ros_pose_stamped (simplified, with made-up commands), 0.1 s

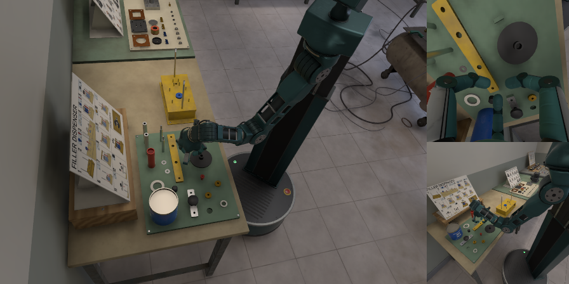R 427 -274 865, 1 -1 -100, 19 98 0, 30, tips 0 -23 137, 20 11 136, -20 12 136. Base. Camera 1084 73 1974, -56 -22 -80, -51 85 13
pose: {position: {x: 0.4275, y: -0.2738, z: 0.8650}, orientation: {x: 0.096, y: 0.995, z: -0.003, w: 0.003}}
gripper: {position: 0.0297}
thumb: {thumb_x: 0.0000, thumb_y: -0.0232, thumb_z: 0.1366}
index: {index_x: 0.0199, index_y: 0.0115, index_z: 0.1363}
middle: {middle_x: -0.0202, middle_y: 0.0116, middle_z: 0.1362}
base: {forward: 0.0000, left: 0.0000, turn_left: 0.000}

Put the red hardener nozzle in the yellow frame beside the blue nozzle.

pose: {position: {x: 0.4369, y: -0.2215, z: 0.8509}, orientation: {x: 0.074, y: 0.997, z: 0.002, w: -0.001}}
gripper: {position: 0.0301}
thumb: {thumb_x: 0.0000, thumb_y: -0.0232, thumb_z: 0.1367}
index: {index_x: 0.0203, index_y: 0.0120, index_z: 0.1360}
middle: {middle_x: -0.0203, middle_y: 0.0116, middle_z: 0.1358}
